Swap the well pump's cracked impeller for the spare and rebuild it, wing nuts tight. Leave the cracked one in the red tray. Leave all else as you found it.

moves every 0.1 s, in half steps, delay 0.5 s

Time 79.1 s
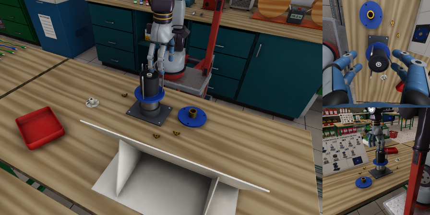C541 R500590415501600499464500407078t519449647i518543647m482542647r482458647e516497503

R500530500t500508500i500490500m500490500r500511500
R500516500t500510500i500489500m500490500r500510500
R500506500t500502500i500499500m500499500r500501500
Rt500505499i500490498m500490498r500510498
Rt500512498i500480496m500480496r500520496
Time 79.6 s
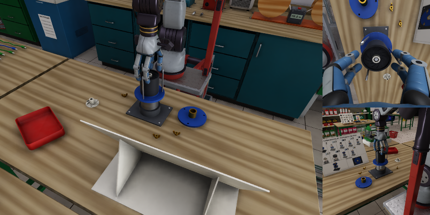C541 R491602417500600500457500410076t519453647i518545647m482545647r482456647e515498499

Rt500517497i500473494m500473494r500528494
Rr500527494
R500498500m500475495
R500490500
R500476500
R500464500
R500448500
R497426500
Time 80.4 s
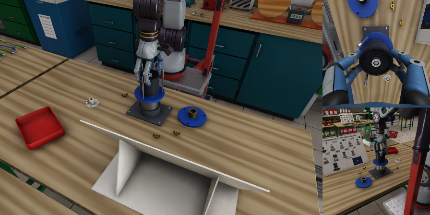C541 R491605417500600500457500410062t519461646i518539646m482538646r482462646e514498497

R482420513
R455434537
R429464560
R411494573
R403524579
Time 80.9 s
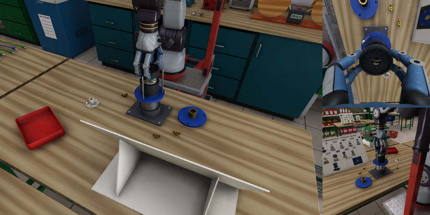C541 R491596417500600500457500410062t519461646i518539646m482538646r482462646e515498500

R401544581
R407562575
R414578570
R423592563
R432602557
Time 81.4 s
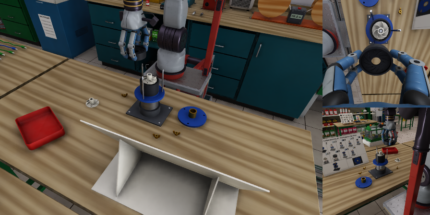C541 R478585427501600500457500410062t519461646i518539646m482538646r482462646e518498509

R443612548
R454622539
R466622528
R478618521
R489602512
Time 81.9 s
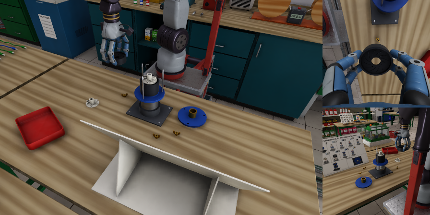C541 R454604447501600500457500410062t519461646i518539646m482537646r482462646e516497505

R495578506
R499554501t500509499i500486498m500486498r500515498
R501538501t500501500i500499500m500499500r500502500
R501526499t500499500i500501500m500501500r500499500
R500514500
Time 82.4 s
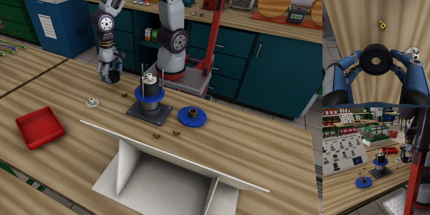C541 R444634455501600500457500410062t519461646i518539646m482537646r482462646e498500492

Rt500499500r500499500
Rt500499500i500501500m500501500
Rt500496500i500504500m500504500r500496500
Rt499493500i500507500m500509500r500492500
Rt499495500m500507500r500493500
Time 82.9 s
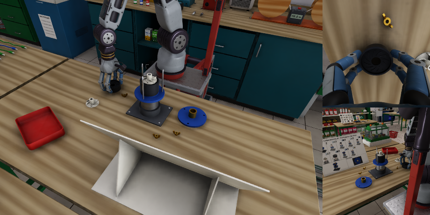C541 R444645455500600500457500410066t519459646i518541646m482540647r482460647e487504485

Rt499498500i500503500m500504500r500497500
R500498500
R500480500
R501456499500498500500t500503500i500498500m500498500r500502500
R503428497500492500500t500506500i500494500m500495500r500505500
R505408494500486500500t500509500i500491500m500491500r500508500
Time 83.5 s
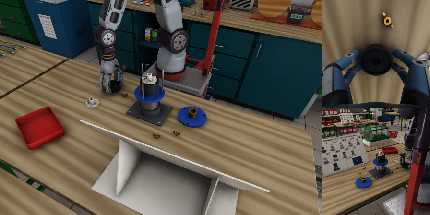C541 R444646456500600500457500410077t519453646i518546646m482545647r482454647e486504485

R515390489500482500500t500510500i500489500m500489500r500510500
R526380481500482500500t500511500i500489500m500489500r500511500
R538382470500482500500t500511500i500488500m500489500r500512500
R549388461501482499500t500511500i500488500m500488500r500512500
R563400452501480499500t500501500i500497500m500496500r500504500
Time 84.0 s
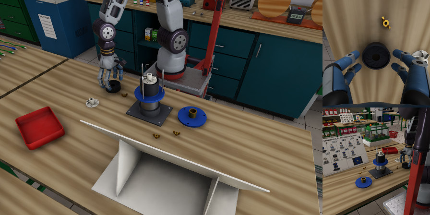C541 R444637455500600500459500409074t518455646i518545646m482545647r482454647e493501489

R576410444500480497500t500505499i500493499m500492498r500508498
R585426437499480499500t500501500i500499500m500499500r500502500
R591438431499482499500t500504500i500496500m500496500r500504500
R596452428500482497500t500503499i500495499m500495499r500505499
R600466424500482497500t500510497i500485495m500484495r500516495
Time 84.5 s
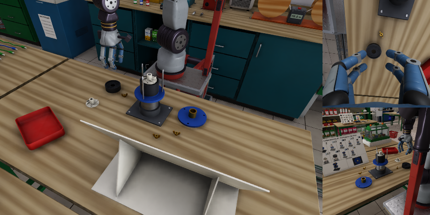C541 R452608450499600500474500403041t518472647i518529646m482529647r482470647e514497503

R604484422500480497500t500501501i500499501m500500501r500501501
R600502424499480499500t500504499i500495499m500495499r500505499
R578530442499482499500t500496502i500507503m500507503r500493503
R552552461499486499500r500495501
R525564482
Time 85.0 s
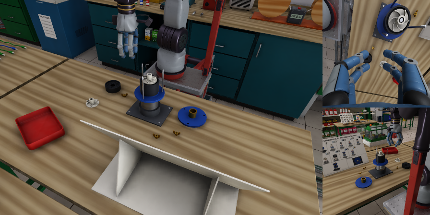C541 R474589434499600500491500400031t518476646i518523646m482523646r482477646e520498511

R510562493t500501500i500499500m500499500r500501500
R501548499t500505500i500495500m500495500r500504500
R499536499
R500520500t500505500i500495500m500495500r500504500
R500510500t500505500i500495500m500495500r500504500
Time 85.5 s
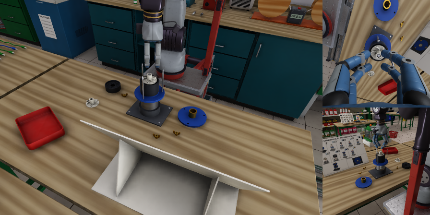C541 R495592418499600500507500400026t518479646i518520646m482520646r482480646e516497504

Rt500505500i500495500m500495500r500504500
Rt500505500i500495500m500499500r500504500
Rt500505500i500495500r500499500
Rt500505500i500495500m500500499r500499500
Rt500505500i500495500
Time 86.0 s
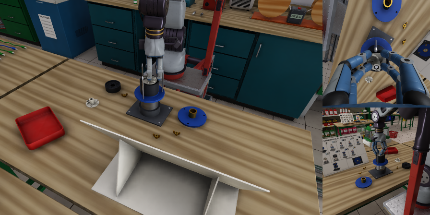C541 R496603417500600500508500400018t518483647i518517647m482517647r482482646e515498499

Rt500505500i500495500
Rt500502499i500496498m500494498r500505498
Rt500507496i500488494m500486495r500514495
Rt500508495i500487493m500485494r500515494
Rt500501499i500497499m500495499r500504499
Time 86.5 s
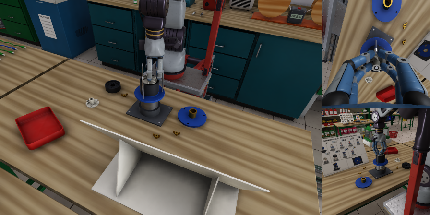C541 R496603417500600500508500400003t518491647i518510647m482516647r482483647e515498499

Ri500498499r500504499
R500492500
R500482500m500495498
R500470500
R500460500
R500440500501496499500
R493424502501490499500
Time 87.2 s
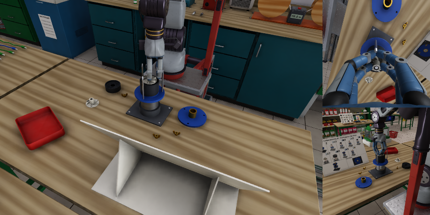C541 R496603417500600500508500400000t518493646i518506646m482515647r482485646e515498499

R468420506500480500500
R438428514501470501500
R409460519501464501500
R392498523500464500500
R389540523500464500500
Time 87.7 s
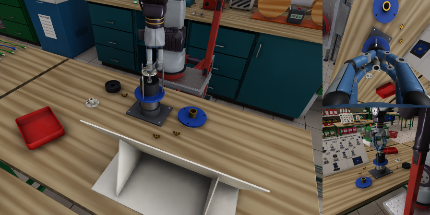C541 R496592417500600500510500400000t518493646i518507646m482515646r482485647e516497503

R399568521501464501500
R416594518501462501500
R431608516500462503500
R448616512500462503500
R462622509500462503500
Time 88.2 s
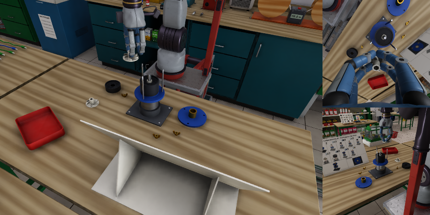C541 R479581421501600500534500406000t518493646i518507646m482515646r482485647e516497505

R472626507499464501500
R479626505499464501500
R489616503499464501500
R496602502500464503500
R499578501501468501500
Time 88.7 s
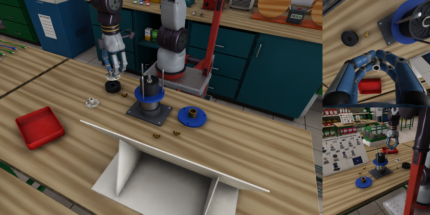C541 R457607425501600500565500424000t518493646i518507646m482515646r482485647e507498493

R499558501500474500500
R499538501500484500500
R500526500
R501516499t500498500i500502499m500498499r500502499
R500508500t500490501i500510501m500504500r500497500
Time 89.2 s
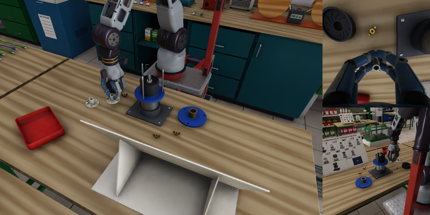C541 R453637426500600500586500449000t518493646i518507646m482515646r482485647e494503477

R500504500t500485501i500515501m500507500r500493500
Ri500513501m500507500r500493500
Rr500495500
Rm500504501
R500496500
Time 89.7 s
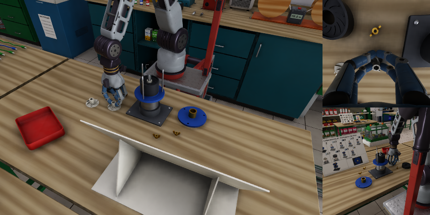C541 R453644426500600501590500457000t518493646i518507646m482515646r482484647e489507471

R500478500500502500500t500496499i500504500m500506500r500496500
R500456500500504500500t500493500i500508500m500508500r500493500
R501428501500510500500t500490500i500510500m500509500r500490500
R501404499500516500500t500489500i500511500m500510500r500489500
R504384498500520500500t500489500i500511500m500511500r500489500
